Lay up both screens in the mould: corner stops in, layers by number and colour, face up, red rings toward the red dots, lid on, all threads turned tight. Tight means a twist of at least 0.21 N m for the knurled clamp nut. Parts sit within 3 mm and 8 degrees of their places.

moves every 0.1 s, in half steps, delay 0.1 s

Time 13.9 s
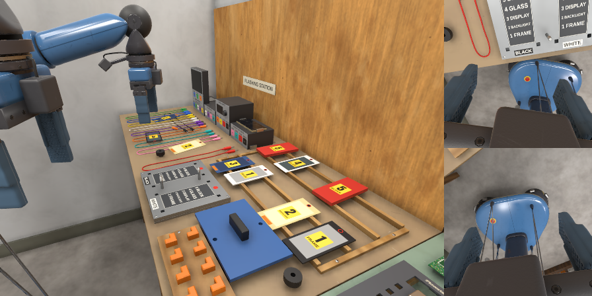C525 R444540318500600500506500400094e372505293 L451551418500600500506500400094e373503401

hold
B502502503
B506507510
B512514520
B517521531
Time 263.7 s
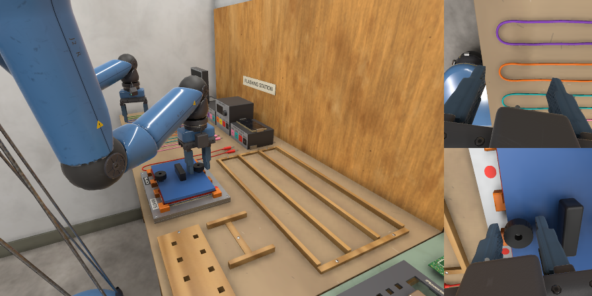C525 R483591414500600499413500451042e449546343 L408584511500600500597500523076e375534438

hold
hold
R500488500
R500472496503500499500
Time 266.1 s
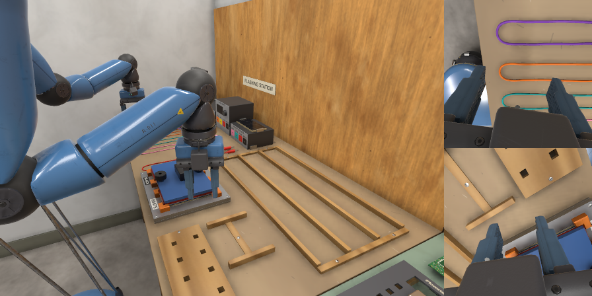C525 R490582368500600500400500496042e428544322 L408584511500600500597500523076e375534438

hold
hold
hold
hold
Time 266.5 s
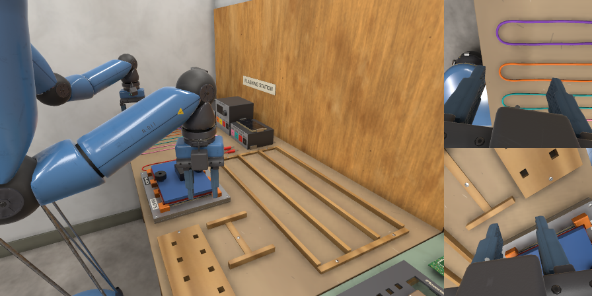C525 R490582368500600500400500496042e428544322 L408584511500600500597500523076e375534438

hold
hold
hold
hold
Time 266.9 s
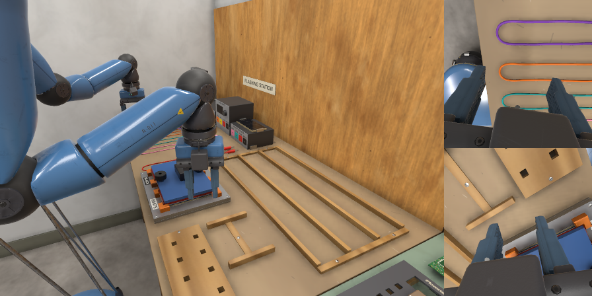C525 R490582368500600500400500496042e428544322 L408584511500600500597500523076e375534438

hold
hold
hold
hold
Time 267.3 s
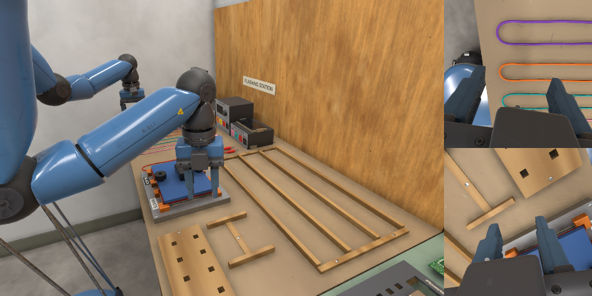C525 R490582368500600500400500496042e428544322 L408584511500600500597500523076e375534438

done
